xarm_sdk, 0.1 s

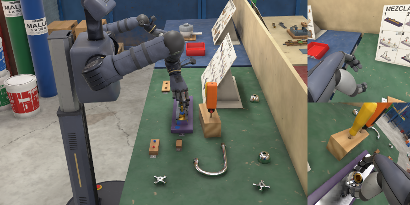R 428 -59 64, 0 -1 -100, 22 -97 1, 49, tips 16 15 124, 24 78 125, 6 79 125, -10 42 60, -22 40 55. L 403 458 173, 24 -44 -87, -88 -48 0, 38, tips 15 -21 124, 23 -74 125, 6 -73 126, -10 -41 66, -21 -39 60. Base. Camera 281 -1641 838, 1 90 -43, 100 -3 -6
right.set_servo_cartesian([428.0, -59.0, 63.7, 179.7, 0.1, 12.9])
right.set_gripper_position(430)
right.move_thumb(15.6, 14.6, 124.0)
right.move_index(23.7, 77.8, 125.1)
right.move_middle(5.8, 78.6, 125.2)
right.move_ring(-10.2, 41.8, 59.6)
right.move_little(-21.6, 39.7, 54.8)
left.set_servo_cartesian([403.0, 458.4, 173.3, -179.9, -29.7, -61.6])
left.set_gripper_position(334)
left.move_thumb(15.4, -20.5, 124.3)
left.move_index(23.3, -73.6, 124.9)
left.move_middle(6.3, -72.9, 125.6)
left.move_ring(-9.9, -40.6, 65.8)
left.move_little(-21.4, -39.1, 59.7)
base.move(0.0, 0.0, 0.0)

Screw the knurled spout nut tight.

right.set_servo_cartesian([427.4, -59.4, 63.6, 179.7, 0.1, 31.4])
right.set_gripper_position(425)
right.move_thumb(15.1, 14.9, 124.0)
right.move_middle(6.5, 77.8, 125.2)
right.move_ring(-10.2, 40.9, 64.0)
right.move_little(-21.6, 39.7, 56.8)
left.set_servo_cartesian([403.0, 458.2, 173.3, -179.9, -29.7, -61.6])
left.move_thumb(16.1, -20.7, 124.5)
left.move_ring(-10.0, -40.5, 65.0)
left.move_little(-20.8, -39.2, 59.2)
